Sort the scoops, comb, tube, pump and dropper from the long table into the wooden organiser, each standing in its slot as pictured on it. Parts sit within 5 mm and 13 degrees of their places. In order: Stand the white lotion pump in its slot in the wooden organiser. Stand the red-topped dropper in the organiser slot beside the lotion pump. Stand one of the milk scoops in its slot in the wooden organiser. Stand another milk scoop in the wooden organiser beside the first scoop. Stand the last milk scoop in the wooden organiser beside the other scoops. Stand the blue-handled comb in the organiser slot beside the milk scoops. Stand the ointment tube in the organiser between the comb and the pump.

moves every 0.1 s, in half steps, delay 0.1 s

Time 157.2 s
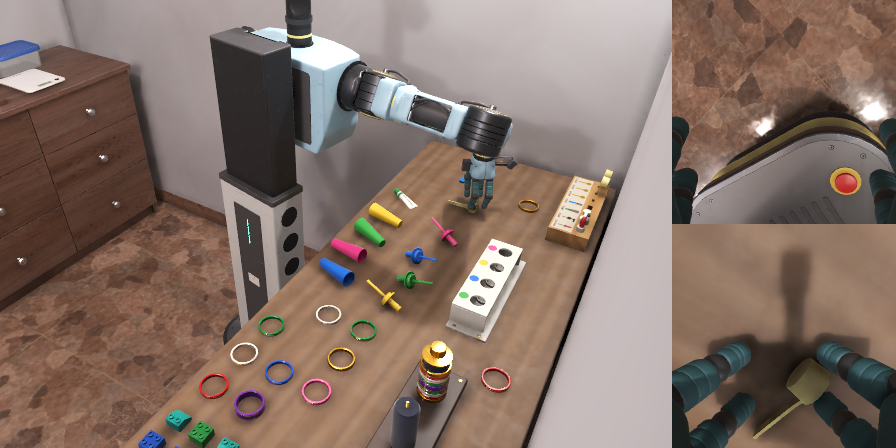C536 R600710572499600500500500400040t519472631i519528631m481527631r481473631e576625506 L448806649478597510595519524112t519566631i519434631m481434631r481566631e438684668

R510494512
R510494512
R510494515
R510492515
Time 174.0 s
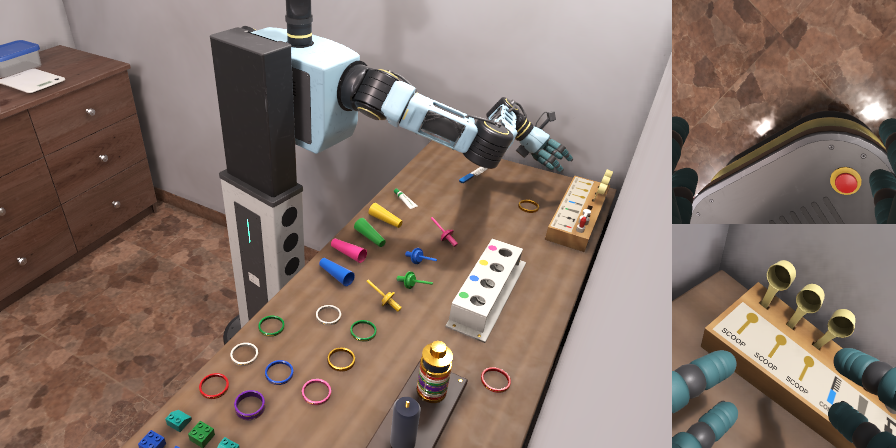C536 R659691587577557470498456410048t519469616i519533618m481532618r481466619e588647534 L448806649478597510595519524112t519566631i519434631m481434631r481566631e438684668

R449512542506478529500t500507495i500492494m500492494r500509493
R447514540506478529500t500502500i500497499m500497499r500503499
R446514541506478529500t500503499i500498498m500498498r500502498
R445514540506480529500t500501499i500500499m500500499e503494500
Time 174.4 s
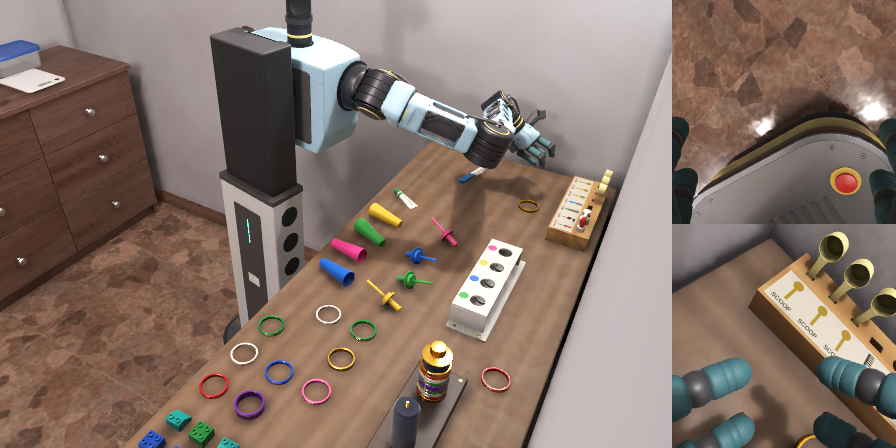C536 R651694594569570481515460410033t519476610i519524611m481524610r481475611e588646533 L448806649478597510595519524112t519566631i519434631m481434631r481566631e438684668

R445516540505480530500t500503498i500497498m500497498r500504498e503494503
R442518540505480530500t500501500i500498499m500498499r500499500
R442518540506480532500r500502500
R440520541508480530500
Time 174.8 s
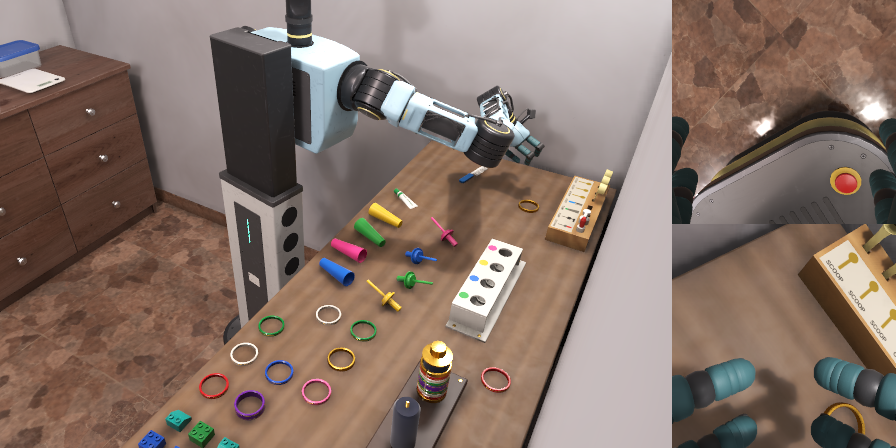C536 R641697601558581490532466411029t519478609i519523609m481523609r481476609e588646533 L448806649478597510595519524112t519566631i519434631m481434631r481566631e438684668

R440520538508478530500
R439520537506478529500
R439522537506478529500
R438522538506480529500
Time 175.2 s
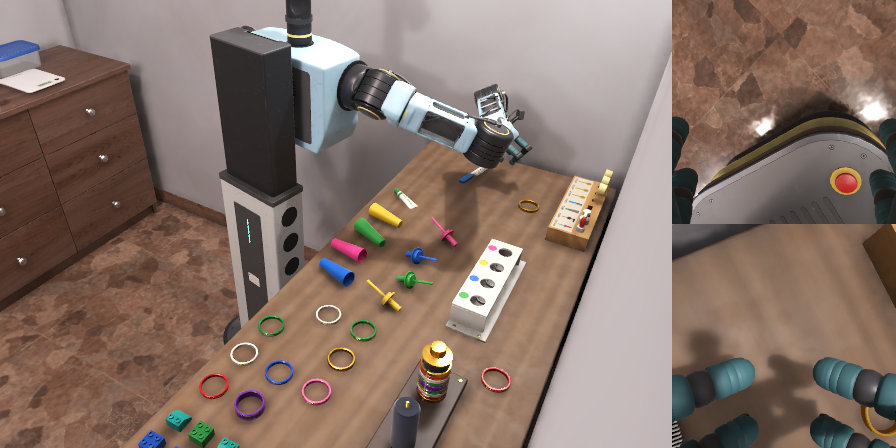C536 R632701608544590500547476415029t519478609i519522609m481522609r481478609e588647534 L448806649478597510595519524112t519566631i519434631m481434631r481566631e438684668

R436522536506480529500
R435524535506480529500
R436524533506480529500
R438526532506480529500
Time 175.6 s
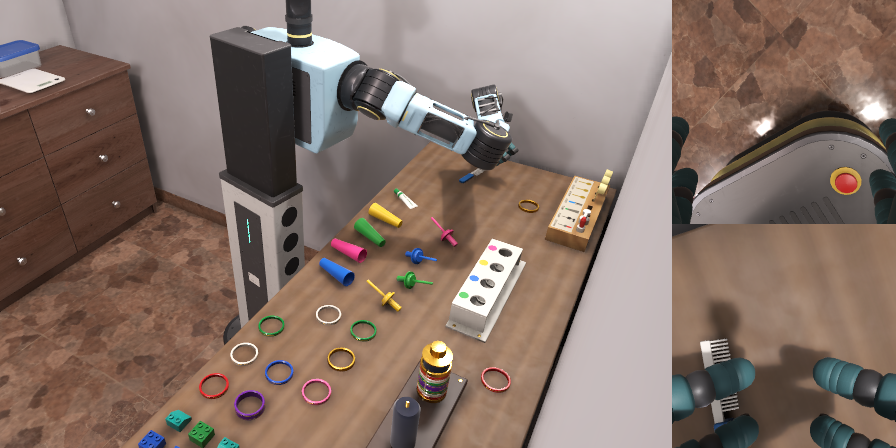C536 R621705614529595507560487421029t519478609i519522609m481522609r481478609e588649535 L448806649478597510595519524112t519566631i519434631m481434631r481566631e438684668

R445524528505482525500
R456520522504486520500e501506510
R468512515503490513500
R481506508
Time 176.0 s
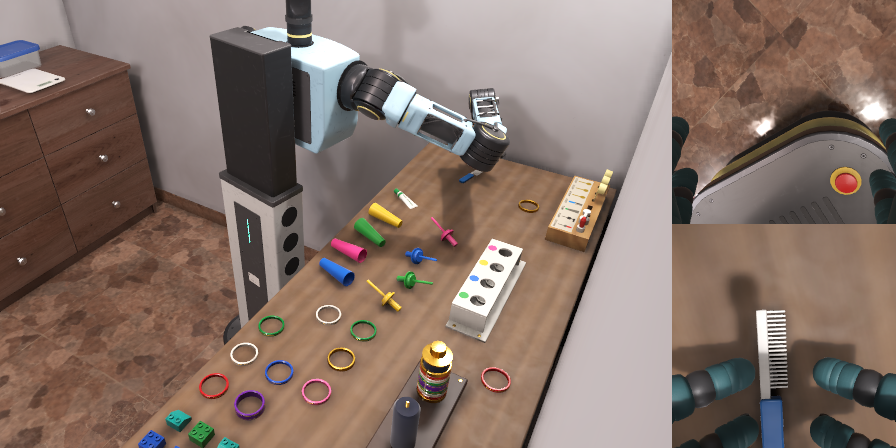C536 R612709618515598511568498427029t519478609i519522609m481522609r481478609e587651537 L448806649478597510595519524112t519566631i519434631m481434631r481566631e438684668

hold
hold
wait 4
R500500497
hold
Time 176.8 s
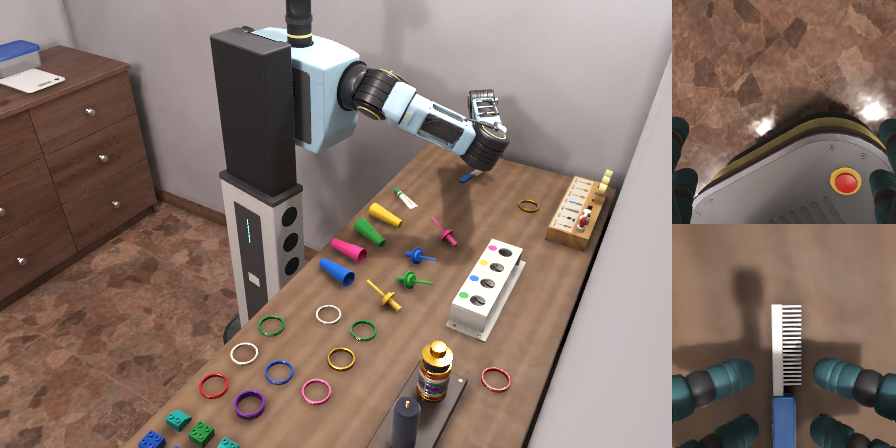C536 R611710619513598512569500428029t519478609i519522609m481522609r481478609e588651538 L448806649478597510595519524112t519566631i519434631m481434631r481566631e438684668

hold
hold
hold
R494516500498500501500
R490534498
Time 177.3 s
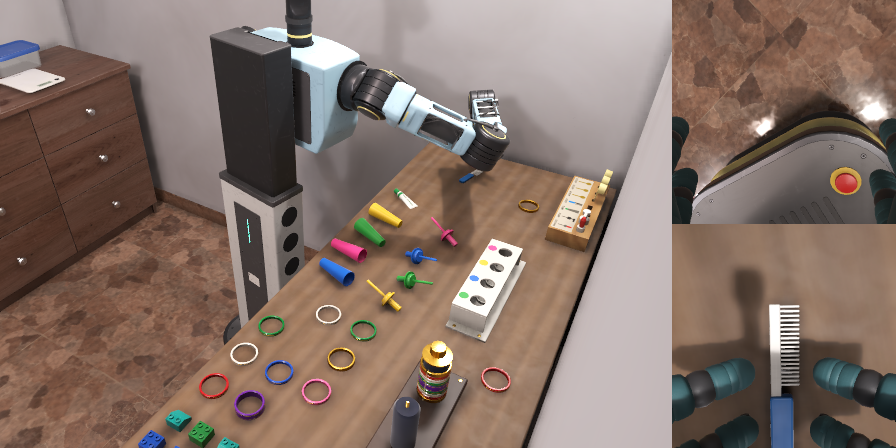C536 R611710619513598512569500428029t519478609i519522609m481522609r481478609e587651537 L448806649478597510595519524112t519566631i519434631m481434631r481566631e438684668

R490546498500498503500
R494548500
R497540500
R497528500
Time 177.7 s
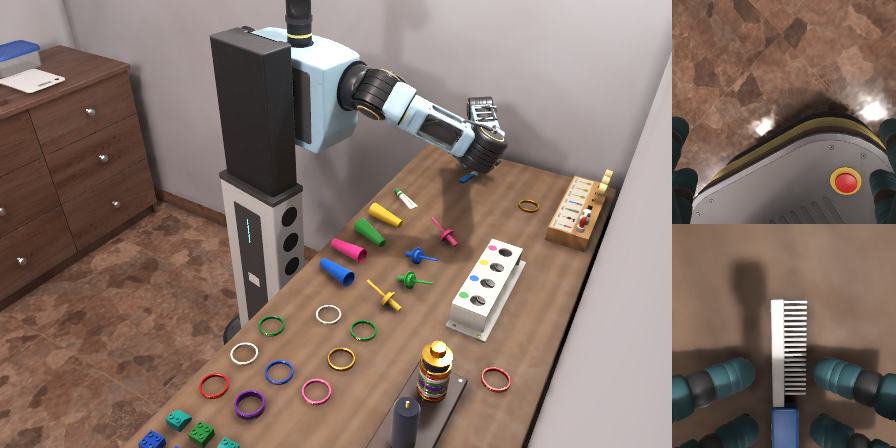C536 R610716619512599512570500428029t519478609i519522609m481522609r481478609e587653538 L448806649478597510595519524112t519566631i519434631m481434631r481566631e438684668

R499514498
hold
Rr500499500
Rt500505500i500494500m500495501r500504500
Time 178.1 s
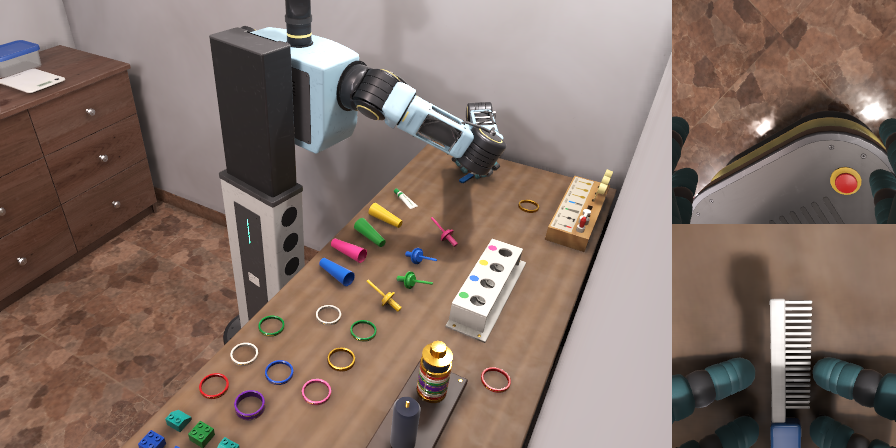C536 R610719619511599512570501428029t519478609i519522609m481522608r481478609e586654539 L448806649478597510595519524112t519566631i519434631m481434631r481566631e438684668

Ri500490500m500491501r500510501
Rt500505500i500495500m500493501
Rt500505500i500495500r500504501
Rt500501500i500499500m500500501r500499501
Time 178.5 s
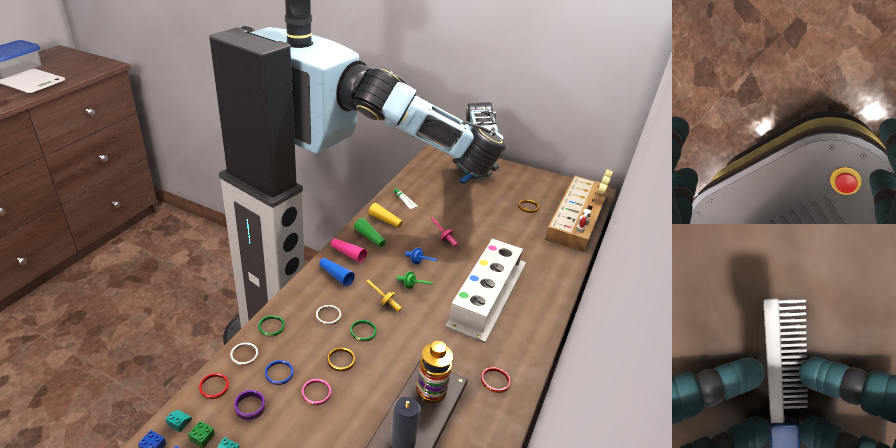C536 R610719619511599512570501428017t519483609i519516609m481516608r481485609e586654539 L448806649478597510595519524112t519566631i519434631m481434631r481566631e438684668

Rt500501499i500497499m500498499r500501499
Rt500501498i500497498m500497498r500503498
hold
hold
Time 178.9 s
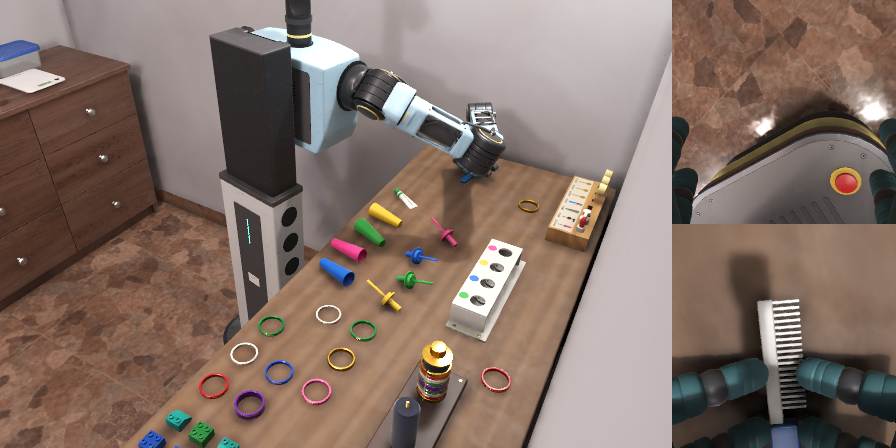C536 R610720619511599512570501428012t519485608i519514608m481515608r481485608e586654539 L448806649478597510595519524112t519566631i519434631m481434631r481566631e438684668

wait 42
R499498498
R499492498
R499480498
R497468500
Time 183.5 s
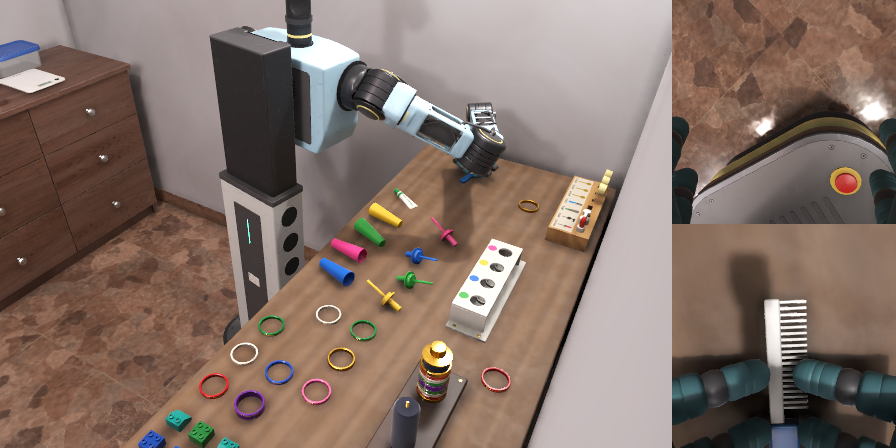C536 R610719619511599512570501428011t519486607i519512607m481515608r481485608e586654538 L448806649478597510595519524112t519566631i519434631m481434631r481566631e438684668

R497458500
R497452500
R499454498
R499462498
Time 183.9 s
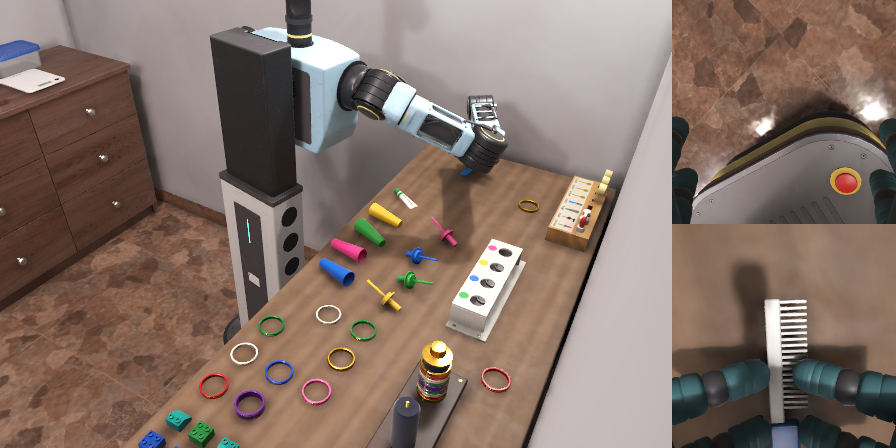C536 R610714619512599512570501428011t519486607i519512607m481515608r481485608e587652538 L448806649478597510595519524112t519566631i519434631m481434631r481566631e438684668

R499474498
hold
hold
hold
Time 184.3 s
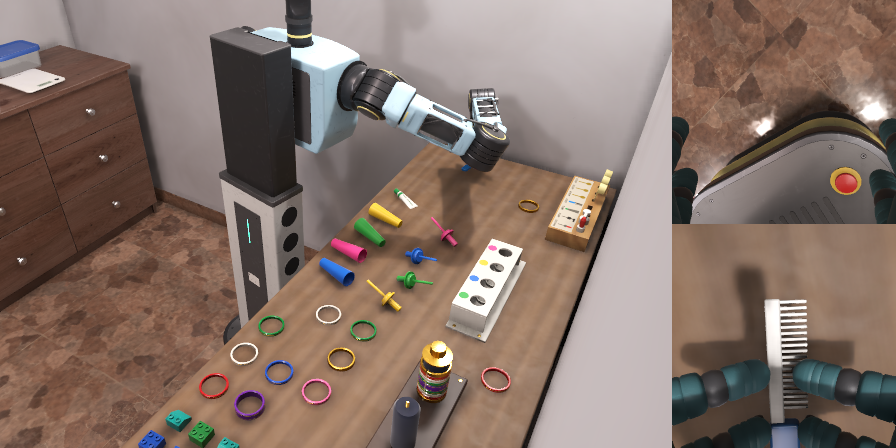C536 R610709619512599512570501428011t519486607i519512607m481515608r481485608e587651537 L448806649478597510595519524112t519566631i519434631m481434631r481566631e438684668

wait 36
R500492497497494497500
R505484493496488493500
R511484488494478490500
R515488484490470488500
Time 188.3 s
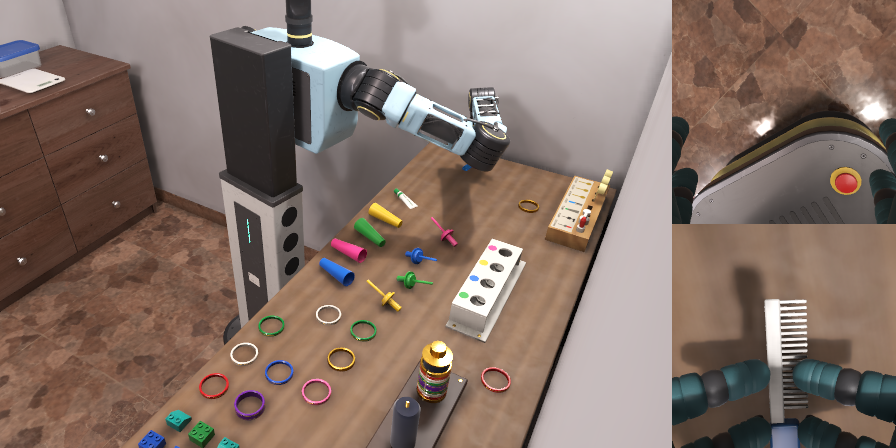C536 R610708618512599512571500429011t519486607i519512607m481515608r481485608e588650537 L448806649478597510595519524112t519566631i519434631m481434631r481566631e438684668

R520494480485462486500
R521496479484458485500
R524496479483456483500
R523496478483456483500
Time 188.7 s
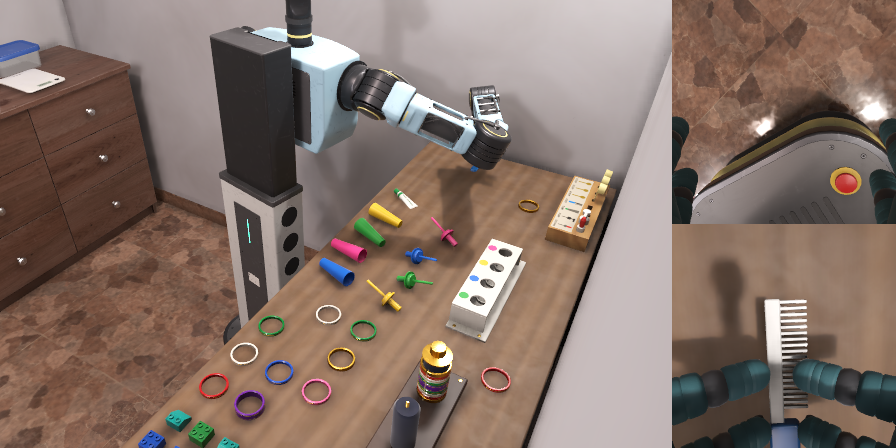C536 R614707615518598508583489445011t519486607i519512607m481515608r481485608e588649536 L448806649478597510595519524112t519566631i519434631m481434631r481566631e438684668

R523498478481456484500
R523498478480456486500
R523498478479456484500
R523496478477456485500
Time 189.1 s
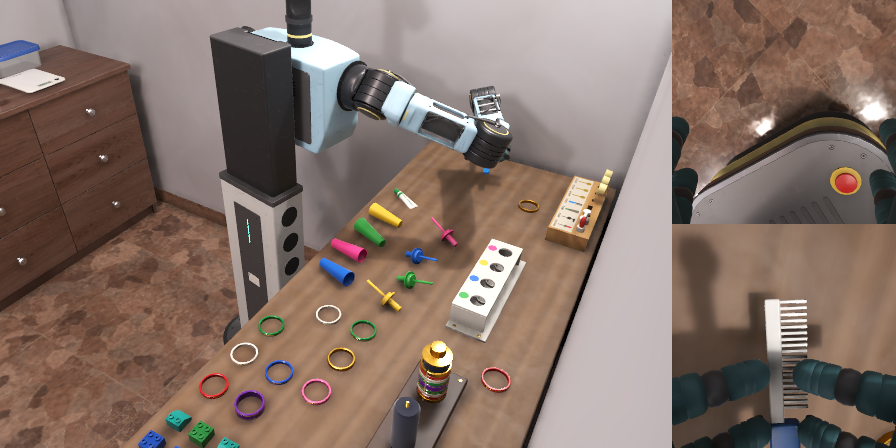C536 R618706612525597504592477470011t519486607i519512607m481515608r481485608e588647535 L448806649478597510595519524112t519566631i519434631m481434631r481566631e438684668

R523496478477458485500
R523496478477458488500
R523496478477458488500
R523496478477458488500e503486495
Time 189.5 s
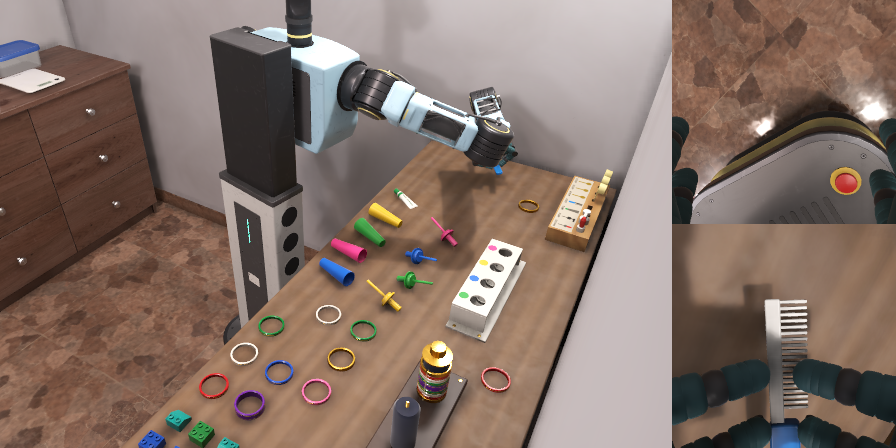C536 R622706609532595499594468493011t519486607i519512607m481515608r481485608e588646535 L448806649478597510595519524112t519566631i519434631m481434631r481566631e438684668

R523496478474458488500
R523494478472458489500
R521494479472460489500
R521494479471460491500
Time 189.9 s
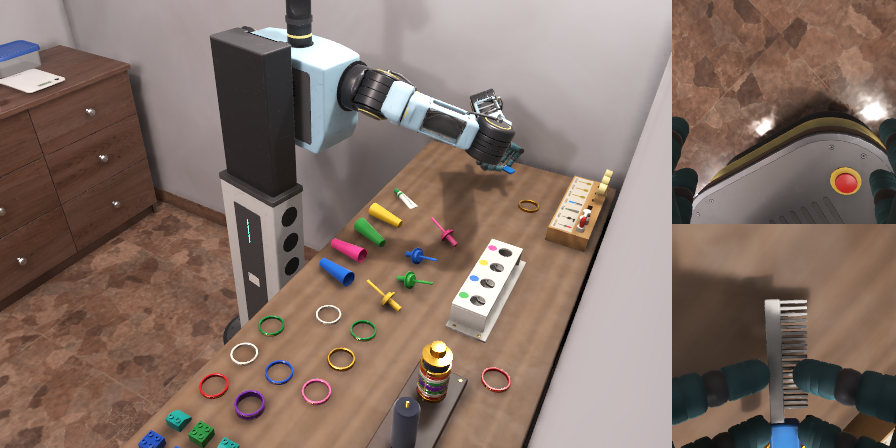C536 R627705605540592494590463524011t519486607i519512607m481515608r481485608e589644534 L448806649478597510595519524112t519566631i519434631m481434631r481566631e438684668

R520494477471460491500
R522494476469460492500
R522494476469460492500
R521494479468462493500
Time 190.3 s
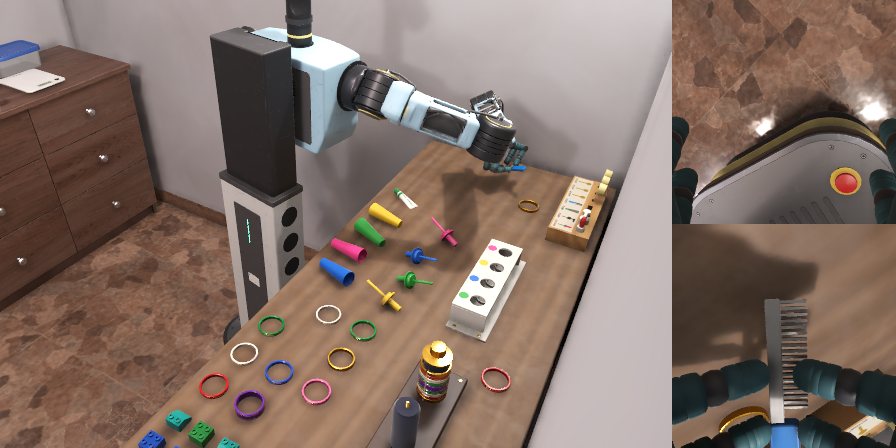C536 R630705601545588490581464546011t519486607i519512607m481515608r481485608e589643533 L448806649478597510595519524112t519566631i519434631m481434631r481566631e438684668

R521494479468462493500
R521492479469464495500
R521492479466464495500
R520492477465464496500
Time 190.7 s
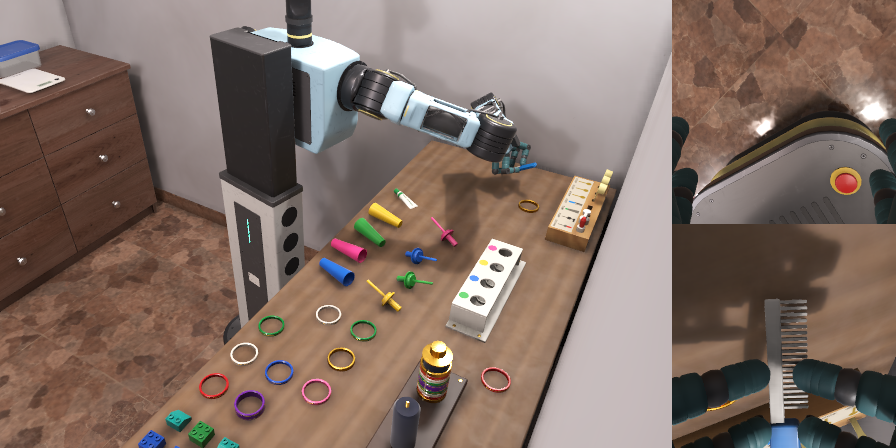C536 R635704597552584485565473571011t519486607i519512607m481515608r481485608e589642533 L448806649478597510595519524112t519566631i519434631m481434631r481566631e438684668

R520492477465464496500
R520492477465464496500
R520492477465464496500
R520492477463466497500
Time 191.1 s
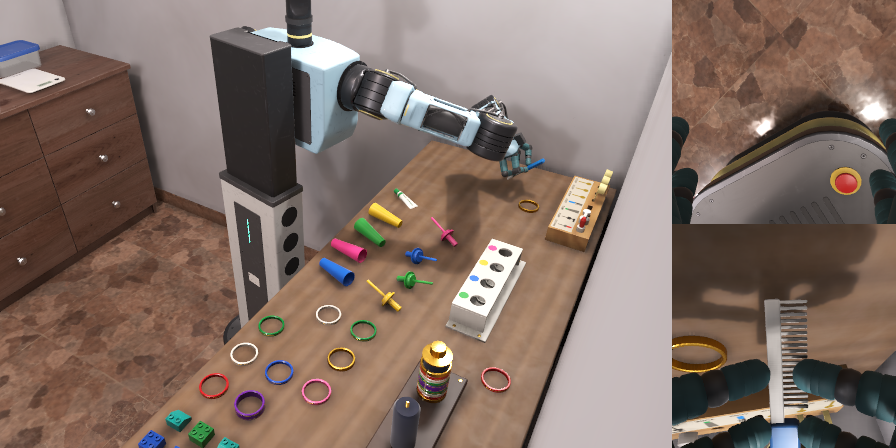C536 R639703594558579480548487587011t519486607i519512607m481515608r481485608e589642532 L448806649478597510595519524112t519566631i519434631m481434631r481566631e438684668

R519490479462468499500
R520490480462468499500
R520490480462468499500
R519492479460468500500
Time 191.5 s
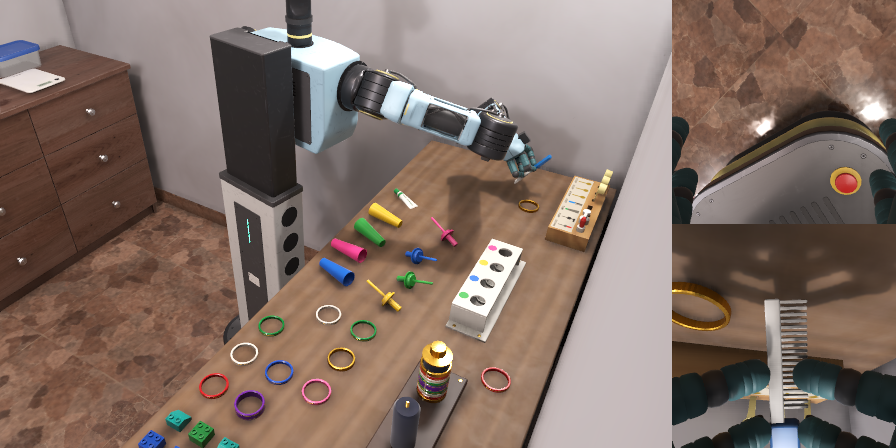C536 R642701590563574476530506595011t519486607i519512607m481515608r481485608e589641532 L448806649478597510595519524112t519566631i519434631m481434631r481566631e438684668

R519490479460470500500
R519490479460470500500
R519490479459472501500
R519490479459472501500
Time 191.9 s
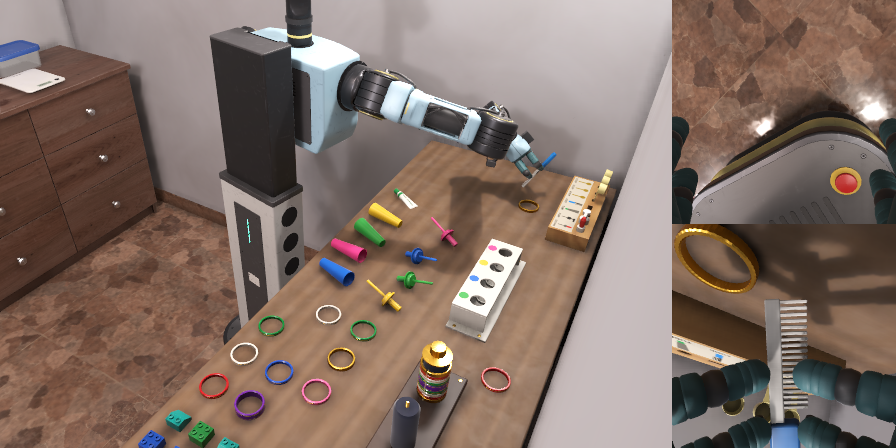C536 R646700587568568472513527595011t519486607i519512607m481515608r481485608e589640532 L448806649478597510595519524112t519566631i519434631m481434631r481566631e438684668

R517490480457472502500
R517488480457474502500
R517488480457474502500
R517488480457476502500
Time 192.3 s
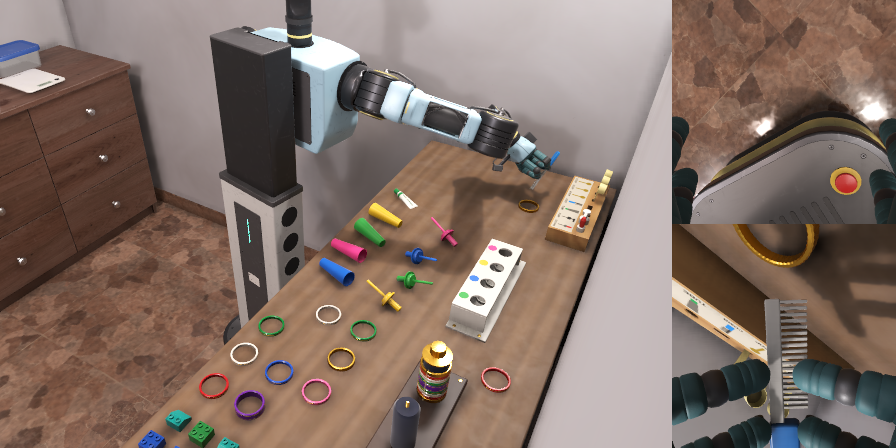C536 R649699584572562468499547588011t519486607i519512607m481515608r481485608e589640532 L448806649478597510595519524112t519566631i519434631m481434631r481566631e438684668

R517490480456476504500e503492503
R517490480456476504500e503492503
R517488480456478504500
R517488480456478504500
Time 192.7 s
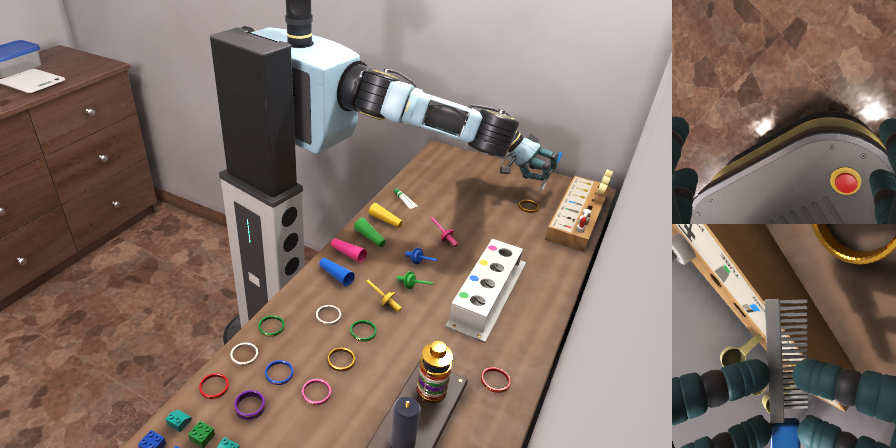C536 R653697580576554464485569571011t519486607i519512607m481515608r481485608e590639532 L448806649478597510595519524112t519566631i519434631m481434631r481566631e438684668

R517488480454480505500
R516488481454480505500
R516488481453482506500
R516488481453482506500
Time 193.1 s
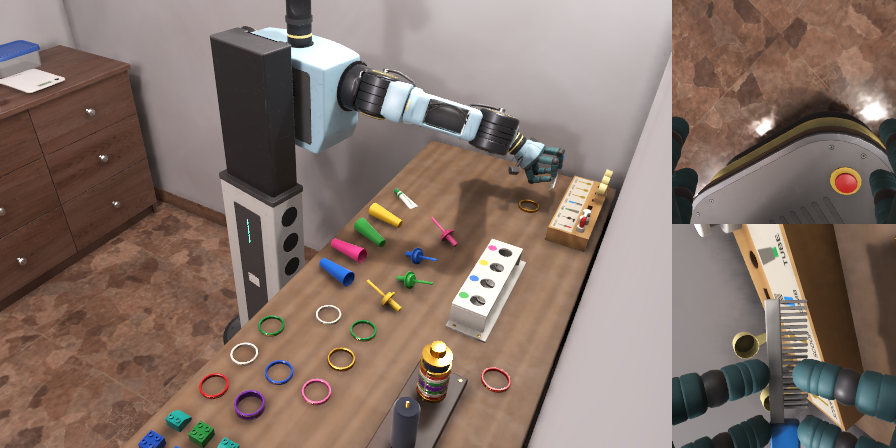C536 R656695577579546460476584549011t519486607i519512607m481515608r481485608e590639533 L448806649478597510595519524112t519566631i519434631m481434631r481566631e438684668

R514486480453484506500
R514486480454484508500
R514486480454486508500
R514488480454486508500
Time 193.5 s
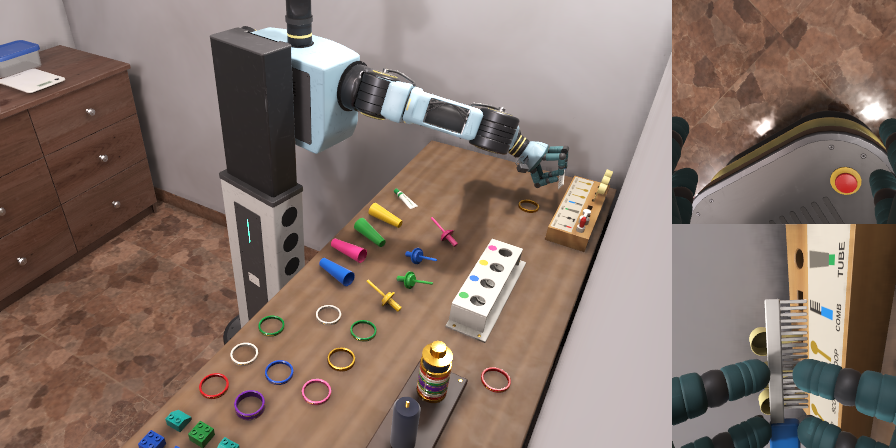C536 R659693574581539457470592526011t519486607i519512607m481515608r481485608e590639533 L448806649478597510595519524112t519566631i519434631m481434631r481566631e438684668

R514488483453488509500
R514488483451488508500
R514486483451490508500
R513486481451490508500
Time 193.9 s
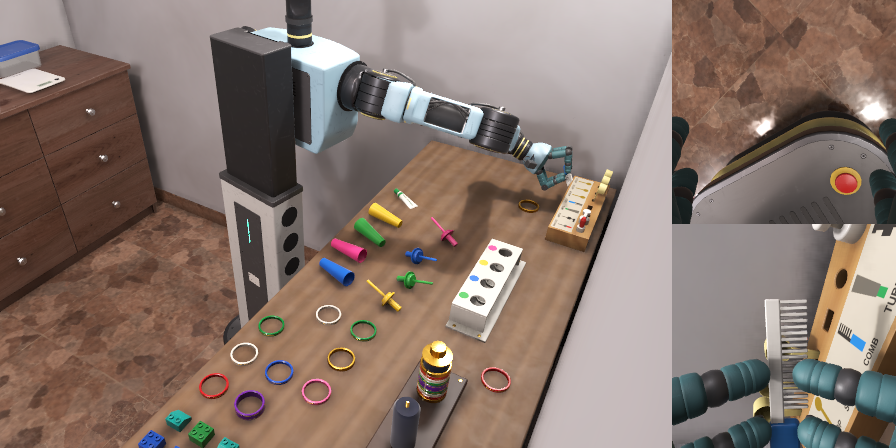C536 R662692571583531454464593498011t519486607i519512607m481515608r481485608e590639534 L448806649478597510595519524112t519566631i519434631m481434631r481566631e438684668

R513486481453490509500
R513486481451492510500
R511488482451492510500
R513486484451494510500
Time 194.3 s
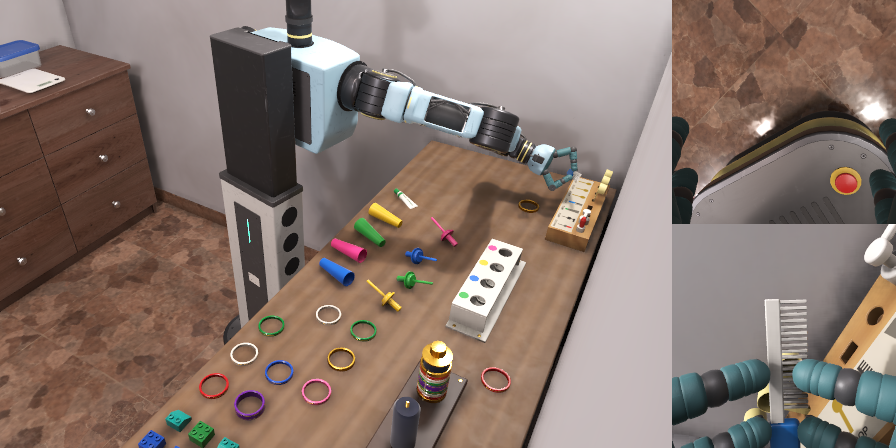C536 R665689567585521451460586468011t519486607i519512607m481515608r481485608e590639534 L448806649478597510595519524112t519566631i519434631m481434631r481566631e438684668

R513486484451496510500e505494515
R513486484451496510500
R511486482451498510500
R511486482452498512500
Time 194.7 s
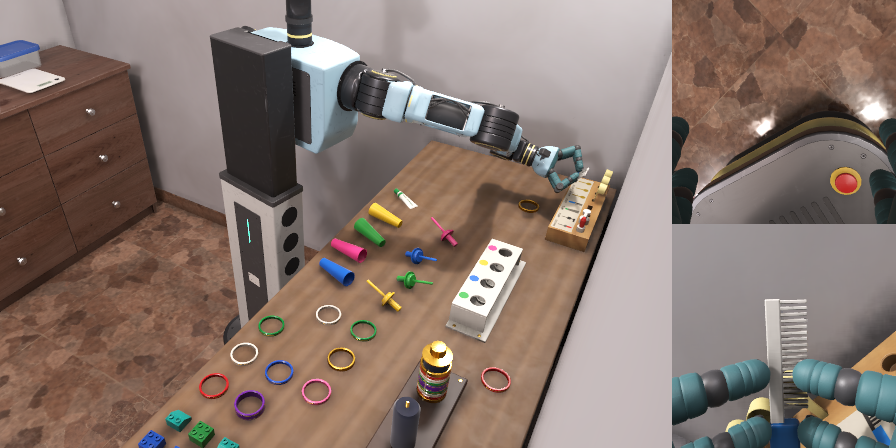C536 R667687565585512449457571444011t519486607i519512607m481515608r481485608e591638536 L448806649478597510595519524112t519566631i519434631m481434631r481566631e438684668

R511486482452500512500
R510486484452500512500
R510486484452502512500
R510486484452502512500
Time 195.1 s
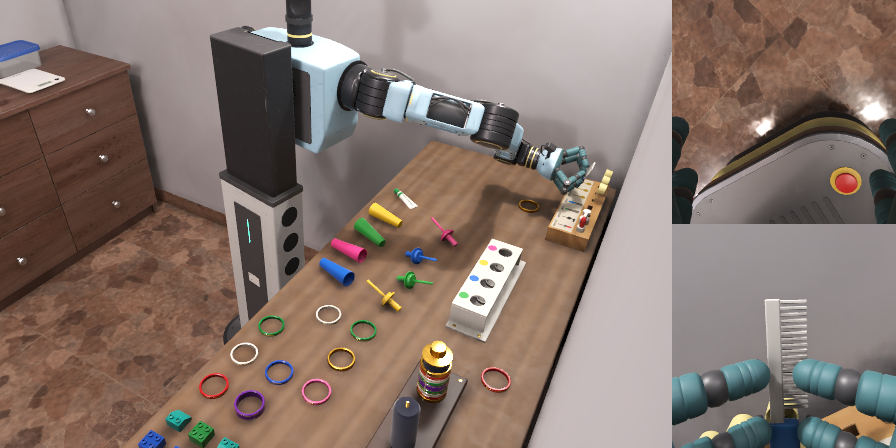C536 R670685562585504448453550427011t519486607i519512607m481515608r481485608e591638537 L448806649478597510595519524112t519566631i519434631m481434631r481566631e438684668

R510486484452504512500
R510488484452504512500
R508490485454504511500
R507494486457504511500
